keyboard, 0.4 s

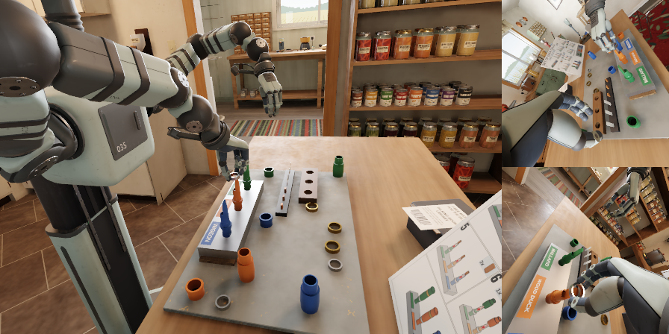R -65 314 594, 1 100 0, 62 -1 79, 23, tips 13 20 105, 20 56 106, 5 55 105, -9 35 52. L 41 243 854, 1 100 0, -36 0 93, 27, tips 12 -19 105, 20 -59 105, 5 -59 105, -8 -34 56. Base. Camera 460, -3 45 89, 100 8 0

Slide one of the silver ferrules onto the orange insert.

R> d2 f3 w2 i1 j2 x14 L> x1
